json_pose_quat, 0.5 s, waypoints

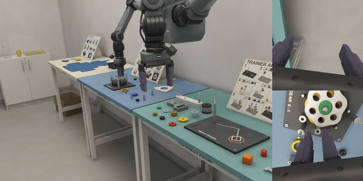R 258 -516 104, 0 0 -100, -73 -68 0, 22. L 350 599 322, 0 0 -100, 99 13 0, 94. Base. Camera 653 1496 601, -23 -93 -30, -96 26 -7
{"right": {"position": [0.258, -0.516, 0.104], "rotation": [0.001, -0.916, 0.401, -0.001], "gripper": 0.022}, "left": {"position": [0.350, 0.599, 0.322], "rotation": [0.001, -0.658, -0.753, -0.001], "gripper": 0.094}, "base": [0.000, 0.000, 0.000]}

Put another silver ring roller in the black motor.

{"right": {"position": [0.198, -0.468, 0.130], "rotation": [0.002, -0.916, 0.401, 0.000], "gripper": 0.030}, "left": {"position": [0.349, 0.599, 0.322]}}
